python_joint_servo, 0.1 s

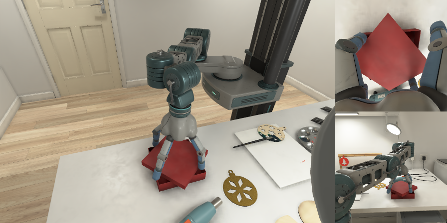R joints 22 -76 81 6 -67 91 -9, 463 394 817, 4 3 -100, -65 76 0, 151, tips 0 -84 157, 112 0 147, 0 86 158, -112 0 147. Torso joints 510. Camera 604 783 1287, -22 -77 -59, -96 28 -1
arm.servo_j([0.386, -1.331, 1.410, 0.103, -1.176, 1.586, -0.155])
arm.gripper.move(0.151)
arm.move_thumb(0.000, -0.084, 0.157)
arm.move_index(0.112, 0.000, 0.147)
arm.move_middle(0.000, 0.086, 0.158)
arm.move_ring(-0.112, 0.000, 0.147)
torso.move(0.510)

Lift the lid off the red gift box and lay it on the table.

arm.servo_j([0.377, -1.316, 1.362, 0.151, -1.172, 1.586, -0.165])
arm.gripper.move(0.136)
arm.move_thumb(0.000, -0.078, 0.159)
arm.move_index(0.110, 0.000, 0.150)
arm.move_middle(0.000, 0.077, 0.160)
arm.move_ring(-0.110, 0.000, 0.150)
